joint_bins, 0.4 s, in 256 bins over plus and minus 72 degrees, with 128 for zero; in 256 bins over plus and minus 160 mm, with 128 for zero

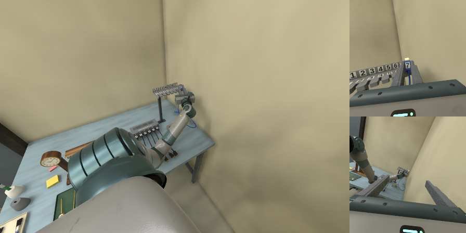R joints 43 33 -8 119 -67 71 -38, 519 -104 525, 4 100 -7, 97 -3 25, 128. L joints 16 23 15 102 -57 -55 -123, 618 705 327, 44 89 14, 90 -44 0, 19. Torso joints 813. Camera 105 69 728, 44 62 -65, 81 -59 0

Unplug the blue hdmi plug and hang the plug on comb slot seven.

128 128 128 128 128 128 128 255 128 129 129 126 128 130 130 0 128
